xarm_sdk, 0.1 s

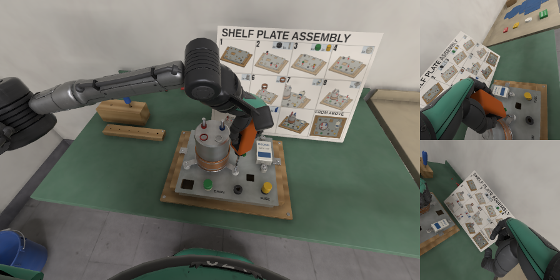R 428 -331 411, 0 0 -100, 94 34 0, 10, tips 18 29 107, 17 65 108, 6 44 74, -10 40 66, -22 39 59. L 383 -34 230, -3 -2 -100, -69 72 1, 36, tips 7 -19 124, 22 -70 125, 4 -71 126, -13 -70 122, -28 -88 110. Base. Head 8 48. Camera 104 11 557, 61 9 -78, 14 -99 -1
right.set_servo_cartesian([427.7, -331.0, 411.3, 179.8, -0.2, 110.1])
right.set_gripper_position(92)
right.move_thumb(17.6, 29.0, 106.6)
right.move_index(17.5, 65.3, 108.3)
right.move_middle(6.3, 43.5, 74.0)
right.move_ring(-10.0, 40.0, 65.9)
right.move_little(-21.7, 39.1, 59.1)
left.set_servo_cartesian([382.6, -34.4, 230.1, 179.5, -1.9, -136.0])
left.set_gripper_position(322)
left.move_thumb(7.1, -19.2, 123.5)
left.move_index(22.1, -69.6, 125.1)
left.move_middle(4.3, -71.5, 125.6)
left.move_ring(-12.6, -70.0, 121.8)
left.move_little(-27.7, -87.9, 109.6)
base.move(0.0, 0.0, 0.0)
head.move(8.1, 48.1)

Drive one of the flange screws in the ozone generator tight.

right.set_servo_cartesian([428.0, -330.9, 411.2, 179.9, -0.2, 110.1])
right.set_gripper_position(93)
right.move_thumb(17.7, 28.6, 106.6)
right.move_index(17.5, 64.6, 108.2)
right.move_middle(6.3, 43.7, 73.8)
right.move_ring(-10.1, 39.8, 65.5)
right.move_little(-21.2, 39.7, 58.6)
left.set_servo_cartesian([382.7, -34.4, 229.7, 179.4, -1.8, -136.0])
left.set_gripper_position(192)
left.move_thumb(9.2, -42.3, 118.6)
left.move_index(22.0, -60.2, 123.3)
left.move_middle(4.2, -64.6, 123.6)
left.move_ring(-11.9, -63.1, 120.1)
left.move_little(-27.8, -89.0, 109.6)
